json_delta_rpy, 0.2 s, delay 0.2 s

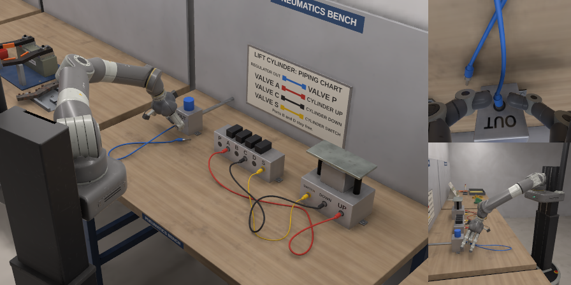R 805 227 52, 40 -11 -91, 38 92 6, 21, tips 0 -23 159, 30 123 159, 0 21 160, -30 118 163. Base. Camera -958 -1121 1401, 70 46 -54, 55 -84 0

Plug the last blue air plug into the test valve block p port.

{"arm": {"position": {"x": -2.0, "y": 0.0, "z": 3.8}, "grip": 0.15, "ring": {"ring_x": 0.0, "ring_y": -1.1, "ring_z": 0.9}}}
